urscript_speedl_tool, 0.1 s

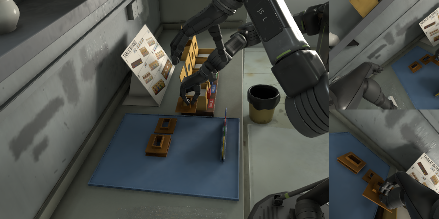R 44 673 1049, -6 100 3, -98 -6 19, 1, tips 15 39 124, 24 54 125, 7 54 125, -10 42 56, -22 42 51. L 61 320 703, 0 100 0, 97 0 -23, 96, tips 15 12 123, 21 -106 124, 4 -106 125, -13 -107 122, -28 -104 102. Base. Camera 793, -5 56 83, 100 9 0

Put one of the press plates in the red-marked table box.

speedl(in_tool([-0.171, -0.103, -0.047, 0.01, -0.05, 0.03]), a=5) # right
rq_move(254) # right
set_thumb([0.000, 0.000, 0.000]) # right
set_index([0.000, 0.000, 0.000]) # right
set_middle([0.000, 0.000, 0.000]) # right
set_ring([0.000, 0.000, 0.000]) # right
set_little([0.000, 0.000, 0.000]) # right
speedl(in_tool([0.000, 0.000, 0.000, 0.00, 0.00, 0.00]), a=5) # left
rq_move(0) # left
set_thumb([0.000, 0.000, 0.000]) # left
set_index([0.000, 0.000, 0.000]) # left
set_middle([0.000, 0.000, 0.000]) # left
set_ring([0.000, 0.000, 0.000]) # left
set_little([0.000, 0.000, 0.000]) # left
set_base([0.000, 0.000, 0.00])
